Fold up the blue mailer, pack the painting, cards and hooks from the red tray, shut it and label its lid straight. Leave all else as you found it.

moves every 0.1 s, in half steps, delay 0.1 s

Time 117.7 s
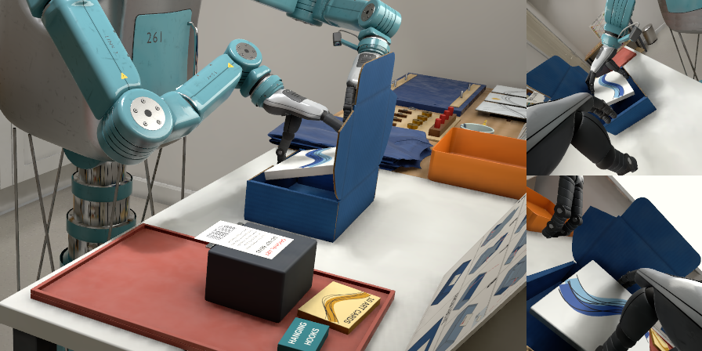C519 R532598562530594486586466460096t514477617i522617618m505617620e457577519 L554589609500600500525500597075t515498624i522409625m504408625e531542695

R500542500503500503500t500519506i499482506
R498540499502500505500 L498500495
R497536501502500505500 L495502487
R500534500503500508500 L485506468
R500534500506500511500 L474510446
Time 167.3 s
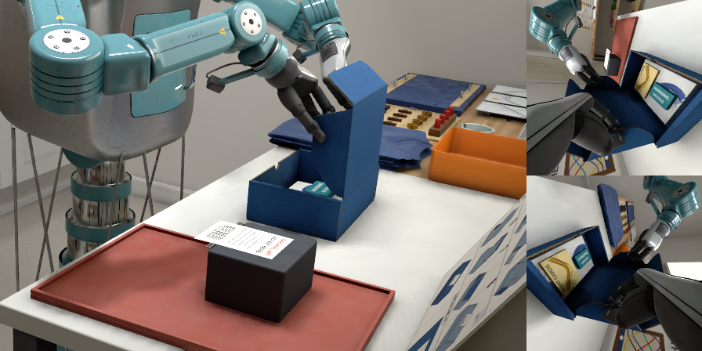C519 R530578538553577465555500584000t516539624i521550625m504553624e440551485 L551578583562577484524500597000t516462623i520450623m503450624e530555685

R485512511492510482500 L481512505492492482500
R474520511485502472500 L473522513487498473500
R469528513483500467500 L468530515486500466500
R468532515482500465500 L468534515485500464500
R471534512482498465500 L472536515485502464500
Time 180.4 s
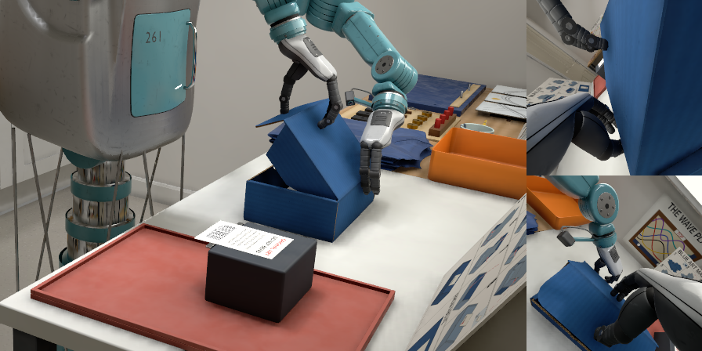C519 R525578567489599505591512460060t515509624i521584626m504585625e476484524 L559607563507599489532508594022t515472624i521435626m504435625e540537652

R504520495493502484500e512524496
R507520494495502487500e512526496
R507522494497500492500e512528496
R509520495498500495500t499503500e510528491 Lt501500500
R511520494e509530489 Lt502500500i501499501
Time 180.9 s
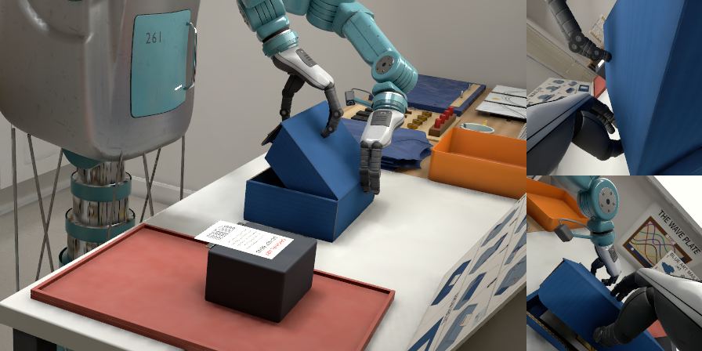C519 R527583565500600500591500459062t516508624i521584626m504585625e478491523 L559607563507599489532508594022t515472624i521435625m504435625e540537652

R509522495497500497500t499504500e510536487
R506522496498500495500t499505500e510536491
R498524499496500490500e510530496
R493524501493500486500t499506500e513532501
R488524504492500484500t499507500e513542499
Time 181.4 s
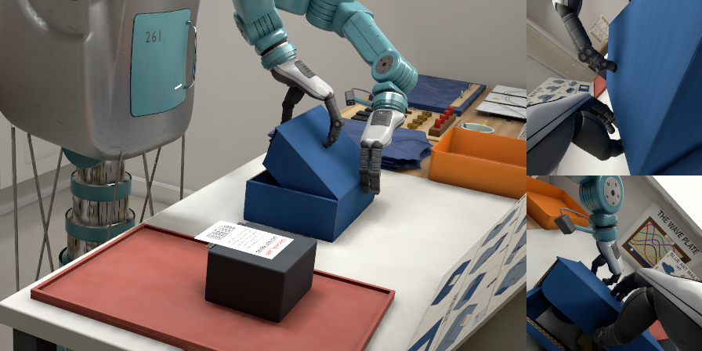C519 R528588565505600498591495459062t515507624i521584626m504585625e481498520 L559607563507599489532508594022t515472624i522434626m504435625e540537652

R487524505492500482500m500500501e514550502
R487526505491500479500t499507500e516558504
R487528505489500478500t499508500m500499501e516564509 Li499501500
R490528504490500481500m500498500e513560505
R490524503495500487500e507548503
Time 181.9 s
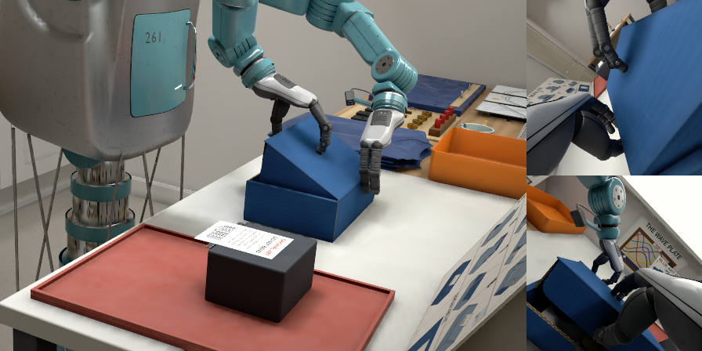C519 R525593566522597490588476460062t515508624i521585626m504586626e484511521 L559607563507599489532508594022t515472624i521435626m504435625e540537652

R492520503499500497500m500497500e502534496
R495518502e499526493
R496514500502500505500t500506500i499499500m500498500e497516492 Lt501500501i501500500
Rt501507500i500497500
Rt501508500i500495500m500497500
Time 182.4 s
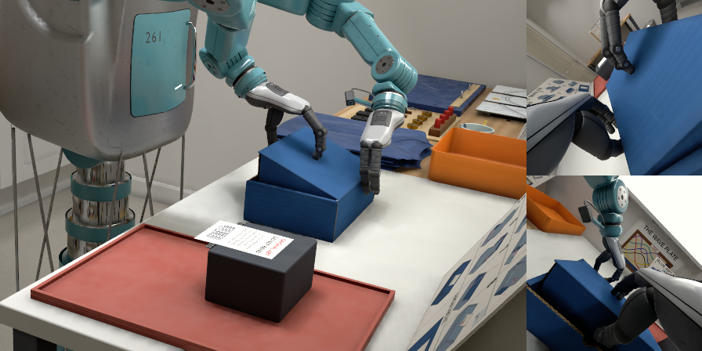C519 R523596567525596489588472461064t515508624i521586625m504588625e485519521 L559607563507599489533508594022t515472625i521435626m504435625e540537652

hold
Li500500499
R497504501504500510500e495504487 Lt501499499
R493500506510500523500e486510471
R490498509516500530500e482508465
R490500509516500530500 Lt501500500
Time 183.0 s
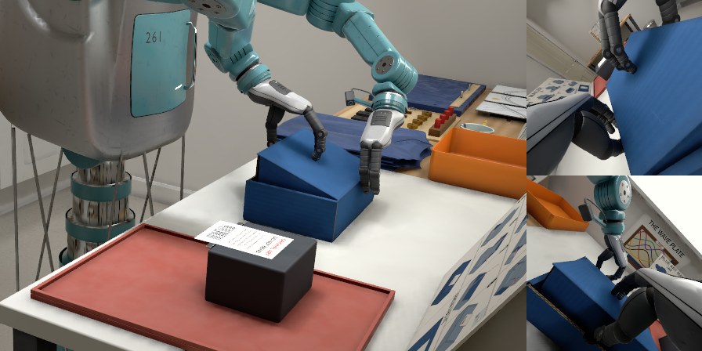C519 R522596567516598492590482460064t515509624i521586625m504590625e484520518 L559607563507599489533508594022t515471624i521435625m504435625e540537652

R491504507513500527500t500508500i500494500m500494500 Li500500501
R495508502511500522500t500508500i500494500m500494500
R497510501508500516500t500508499i500493500m500494500
R497514501507498514500t500506499
R500516500504500510500m500495500
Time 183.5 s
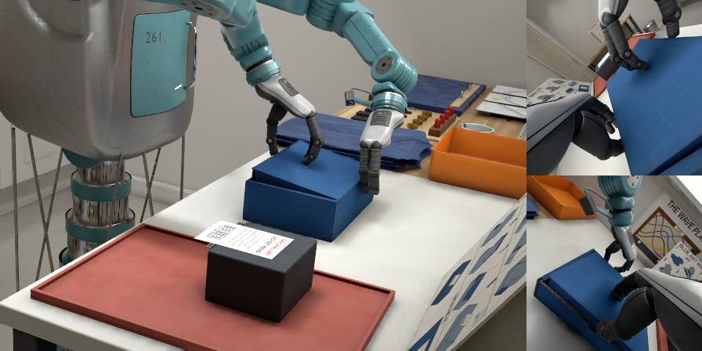C519 R520597569498600501591503459048t515518624i521580626m504584625e481520513 L559607563507599489533508594022t515472624i521435626m504435625e540537652

R500518500503500508500t500495500i500502500m500499500
R499518502502500505500t500489501i500506500m500502500
R499514502503500503500i500508500m500503500
R500508500t500494500i500507500
Ri500507500m501502500
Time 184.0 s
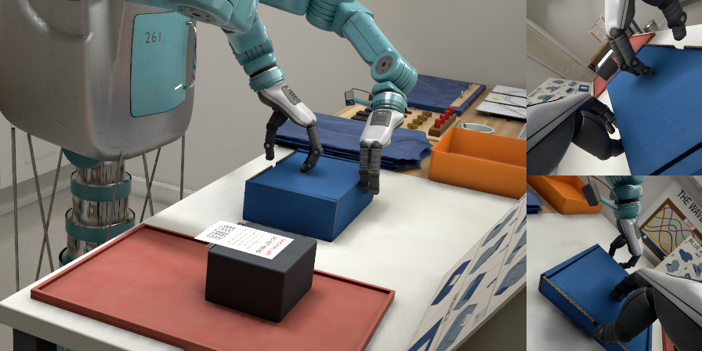C519 R520600569493600504591508459056t515511625i521581625m504583625e481522513 L559607563507599489533508594022t516472624i521435626m504435625e540537652

R500500500500500500500i500507500
Rm501502501 Lt500501500
Rm500501500
hold
Rm499500500
Ri500501500
R503502499i501500500m500499500 L503494499
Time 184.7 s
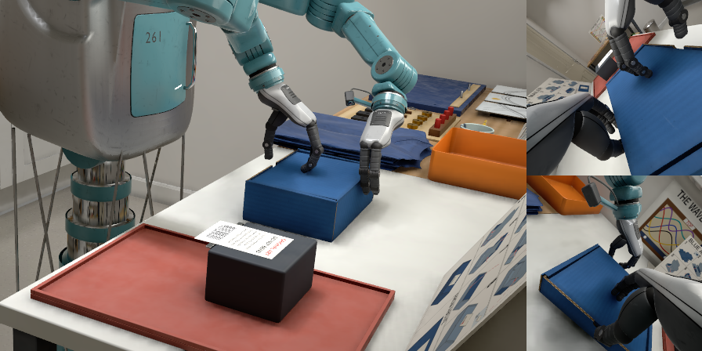C519 R520600569493600504591508459062t515509624i521587625m504585625e481522513 L559607563507599489533508594023t515472624i521435626m504435625e540537652

R503502499499500502500i500499500 L504484500
R501486498 L510464496t500499500
R500464500501500503500i500499500 L516442493
R500450500i500498500 L516438493
R500450500 L510448496
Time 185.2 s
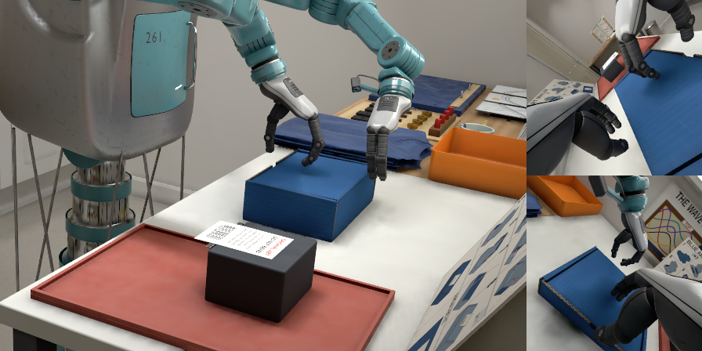C519 R520595569492600504591509459061t515509624i521586625m504584625e481520512 L561598562507599489532509594022t515472624i521435626m504435625e540534652

R500466500 L508470497
R500486500
L501498498
hold
hold
R525470465506500511500t500504500i500496500m500496500e478472474 L494498509497498503500t500496500i500505500m500503501
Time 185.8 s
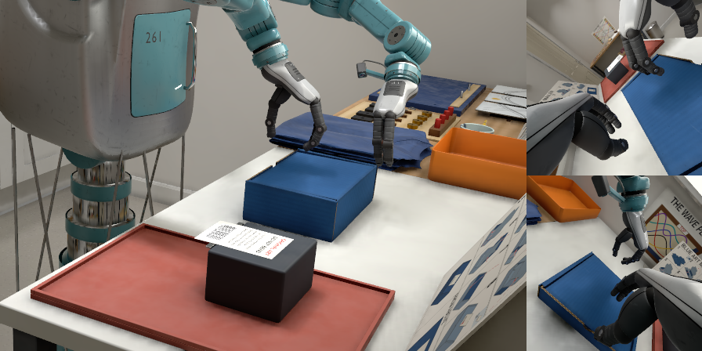C519 R520590569492600504591509459060t515509624i521585625m504584625e480516511 L562593562507599489532508594022t516471624i521435626m504435625e541530652

R546442430513500522500t500505500i500490500m500491500 L489494517493496506500t500495500i500506500m500504501
R538444423512498524500t500505500i500495500m500495500 L487490521493496506500i500506500m500505500
R512468434506492522500t500504500i500495500m500495500 L487492521495496507500t500496500i500507500m500506500e504492534
R491486442501476518500t500504500i500497500m500497500 L489490521494494509500t499496500i500507500m500506500
R479494446498456514500t500504500m500497500 L489492521493496508500t499496500i500507500m500506500
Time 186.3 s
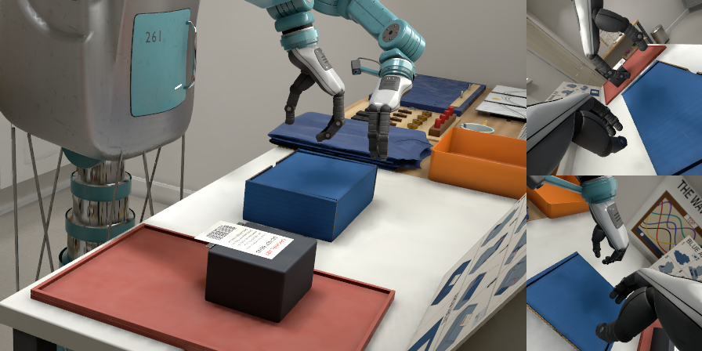C519 R526580557478597510589525461048t515514624i521578625m504578625e472510502 L560591565504599485530513595012t516467624i521441626m504439625e541530658

R471500449499436513500t499500500i500499500m500499500 L487492521493496506500t500495500i500505499m500506499
R466502450500422511500t500506499i500495499m500498499 L487492523495496507500t500495500m500506500
R465502449503414510500t500501500i500499500m500499500e451508461 L489492521494496509500t500495500
R463500448502410512500t500504500i500497500m500498500 L487492521493496508500t500497499i500502499m501501499
R463500448498414510500t500499501i500502501m500501501 L487492521493496508500t501489496i499508497m501503498
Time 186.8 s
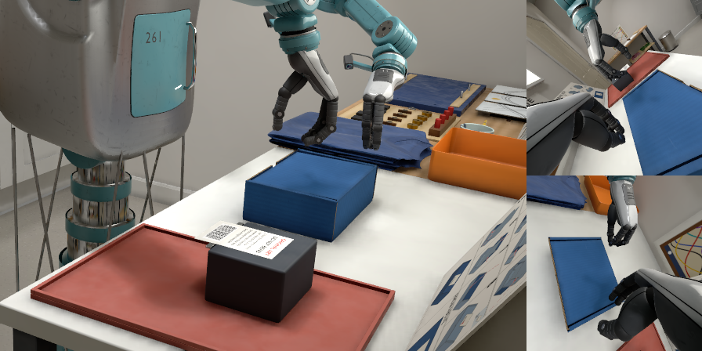C519 R518579541465593492592536516038t515520624i521572625m504574625e461512491 L556589571498598479524521595000t515460625i521449625m504449626e541530668

R463502448496418509500i500502500 L490492520495496507500t502481492i498514495m501506497
R462502446494418510500t500499500i500502500m500501500 L493494512t502488496i499509497m500504499
R459502442491418511500 L496498505499498502500t501497499i500504499m499500500
R455502441487414510500e475496488 Lt501499499i501502499
R455500441486412507500
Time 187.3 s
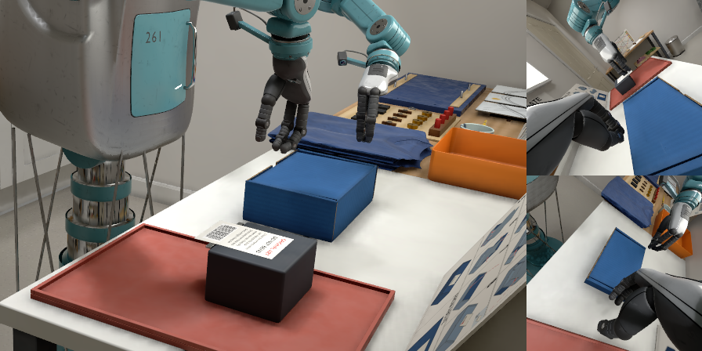C519 R509579525474589463552545572040t515519624i521574625m504574625e452515485 L554587574495597475520526595000t514458624i521450626m504451625e540530674

R455500441488416504500 Lm501500500
R455502441488420502500
R459502442489426500500 Li500499500
R461502443491432501500
R463504442492436499500e440502482
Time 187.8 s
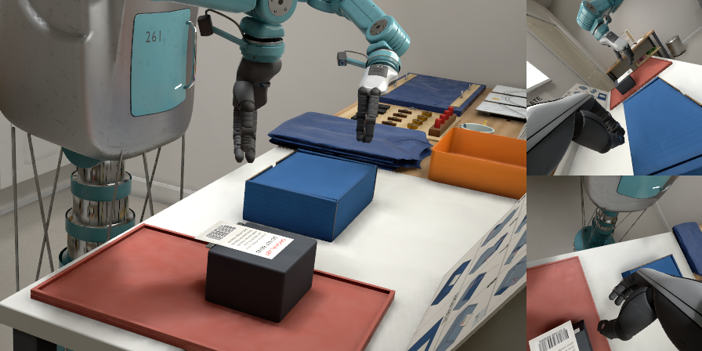C519 R499579511504584446496554584040t515519624i521574625m504574625e441515480 L554587574495597475520526595000t514461624i521452625m505451625e540530674

R465506443493438497500e439500486 Le501498498
R469506442491438496500 Lt501496499
R472506441491436496500 Li501498500
R473512444491436494500
R480512444492438493500
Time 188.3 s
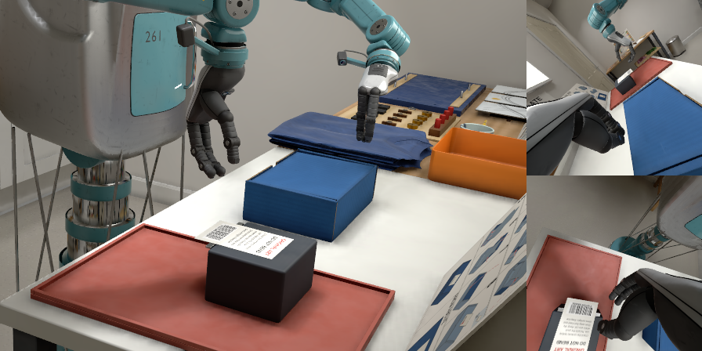C519 R491581494539579454449561561040t515519624i521574625m504574625e424517476 L554587574495597475520526595000t514461624i521452625m505450625e540530674

R483510452492444493500
R486508464494452493500
R493504480497472497500 Lt500497498
R499502493498490499500
hold
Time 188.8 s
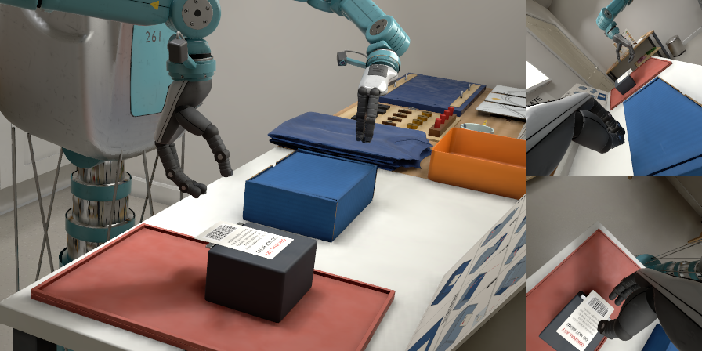C519 R488583484561574473432567531040t515519624i521574625m504574625e411520476 L554587574495597475520526595000t514461624i522452625m505450625e540530674

Lt501497499
hold
R499512497
R500532496
R500546496500502500500
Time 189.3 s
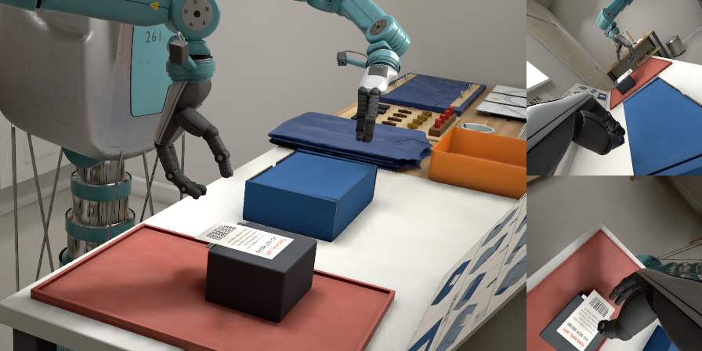C519 R488583484561574473432567530040t515519624i521574625m504574625e411520476 L554587574495597475520526595000t514461623i522452625m505450625e540530674

R499548497
R499544497
R501544498
R503538499
R505526498e513498499
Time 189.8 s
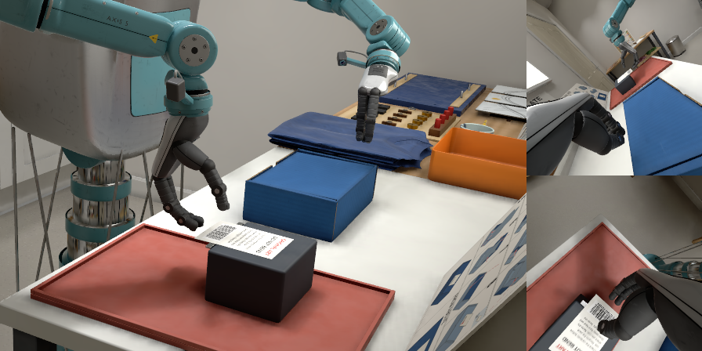C519 R488596483561574472432567531040t515519624i521574625m504574625e412523476 L554587574495597475520526595000t514461623i522452625m505450625e540530674

R509514495
R516504493
R521502491
R529500486
R524500488
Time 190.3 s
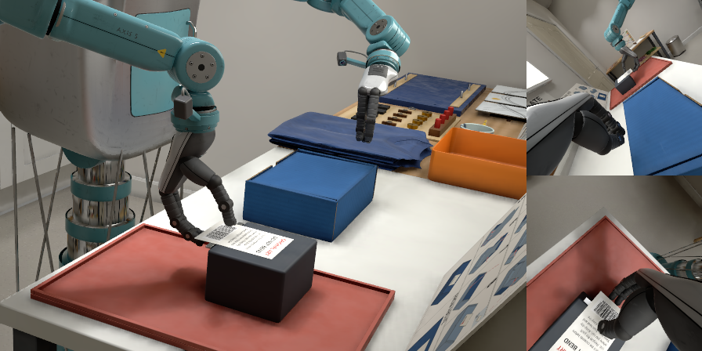C519 R491600481561574472432567531040t515519624i521574625m504574625e417523476 L554587574495597475520526595000t514461623i522452625m505450625e540530674

R513500495
R503500499
hold
hold
R497500501t500505500i500495500m500495500
R495500502
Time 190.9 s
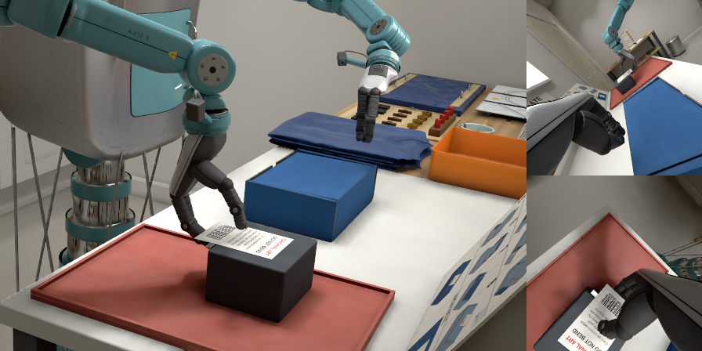C519 R495600480561574472432567531040t515519624i521574625m504574625e420523476 L554587574495597475520526595000t514461623i522452625m505450625e540530674

R495500502t500505500i500495500m500495500
R495500502t500504500i500495500m500495500
Rt500504500i500495500m500495500
R497498501t500504500i500495500m500495500
R497498501t500504500i500495500m500495500
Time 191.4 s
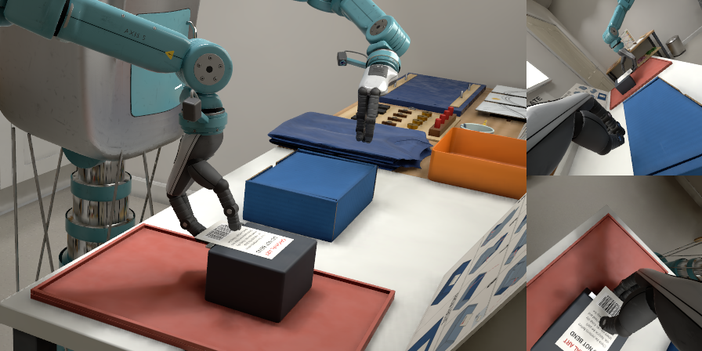C519 R493600480561574472432567531026t515526624i521567626m504567625e418523476 L554587574495597475520526595000t514461623i522452625m505450625e540530674

Rt500504500i500494500m500495500
R497500501t500504500i500494500m500495500
R495500502t500504500i500494500m500495500
R495498502t500504500i500494500m500495500
R495498502t499505500i500494500m500495500
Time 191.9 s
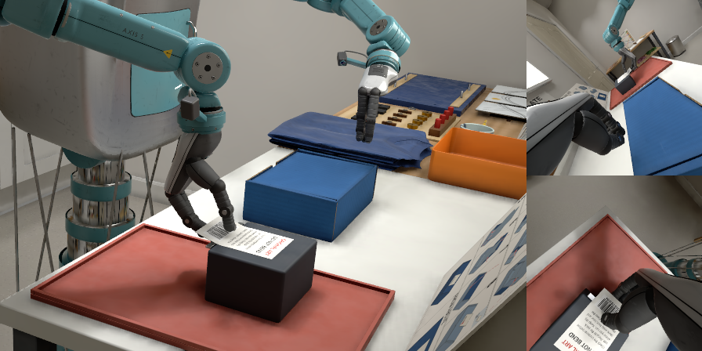C519 R493599481561574472432567531011t516532624i521558626m504558625e418523476 L554587574495597475520526595000t514461623i522452625m505450625e540530674

R495498502t499505500i500494500m500495500
R495498502t500505500m500495500
Rt500501499m500500499
Rt501506498i500496498m500500499
Rt501512496i499493497m500499499
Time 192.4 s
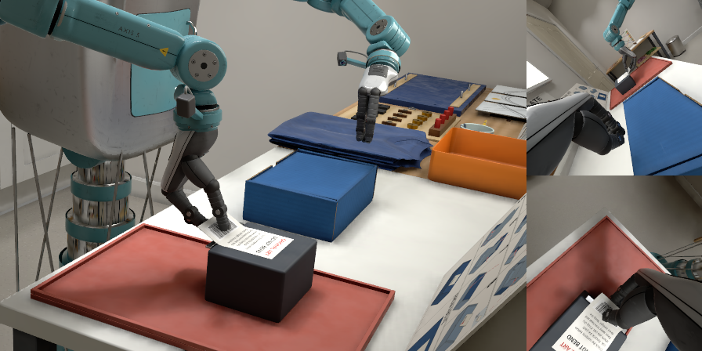C519 R492599481561574472433567531001t515536625i521551626m504552625e416523476 L554587574495597475520526595000t514461623i522452625m505450625e540530674

Rt501514495i499493497m500497499
R502494501
R504486500t501513496i499493497m500498499
R510474496i499492497
R516466493m500497499
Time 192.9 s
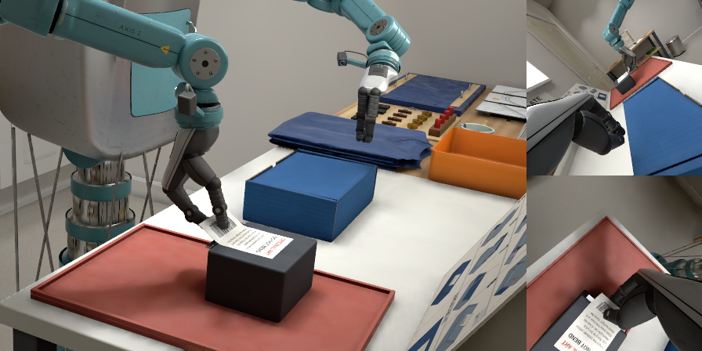C519 R492598481561574472432567531000t515539624i521550625m504551624e417523476 L554587574495597475520526595000t514461623i522452625m505450625e540530674

R518462492t501511496
R519460490
R522458489
R524456488
R524454488
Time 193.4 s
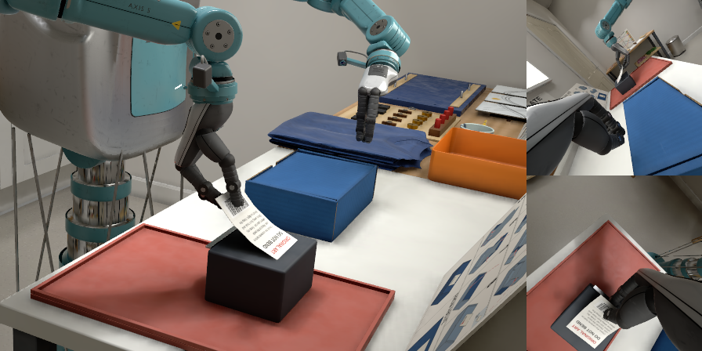C519 R497588479561574472432567531000t515539624i520549625m504551625e419520476 L554587574495597475520526595000t514461623i522452625m505450625e540530674

R523452490
R522446489
R519444490e516478502 Lt501496499
R516452493e512476503
R513464501
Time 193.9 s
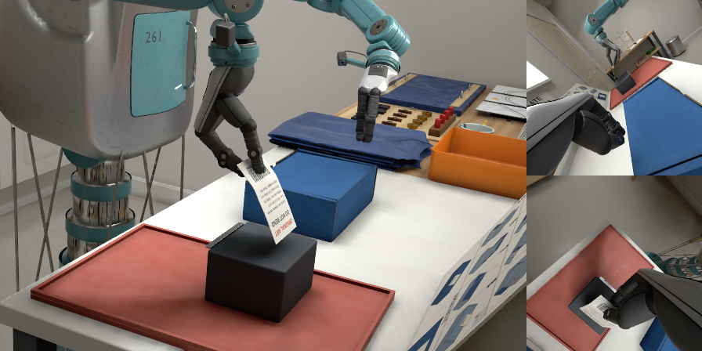C519 R502574476561574472432567531000t515539624i520549625m504551625e423516476 L554587574495597475520526595000t514461623i522452625m505450625e540530674

R512476529499500497500 Li500498500
R515486558497500492500
R521494591496500490500
R527498615496500490500
R531500631494500489500e562486512
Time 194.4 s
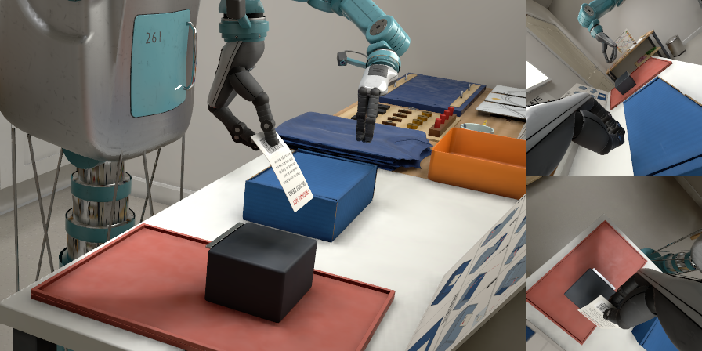C519 R506568487564571471435570530000t515539624i520549625m504551625e427513477 L554587574495597475520526595000t514461623i521452625m505450625e540530674

R531502636495500487500e576482520
R530504629496498488500i500493497m500496498e582482527
R526504616497498490500
R524508605497500490500
R523512598497500490500
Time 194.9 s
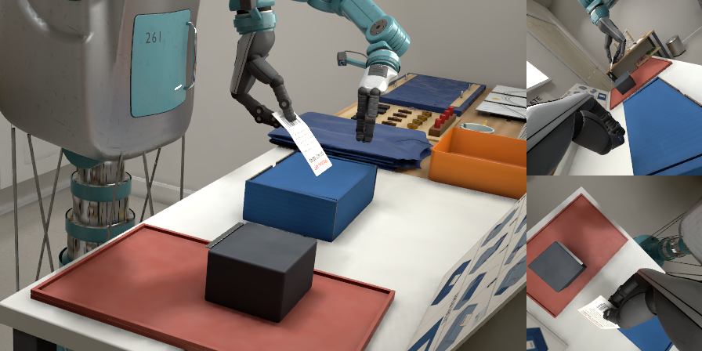C519 R514568520571562468443578526000t515539624i521549625m504551624e447509484 L554587574495597475520526595000t514461623i521452625m505450625e540530674

R522520595497500492500
R523526593497498492500
R523532593497498490500e577510561 Lt500497499
R521538593496500490500 Li501498500
R518544594496500490500
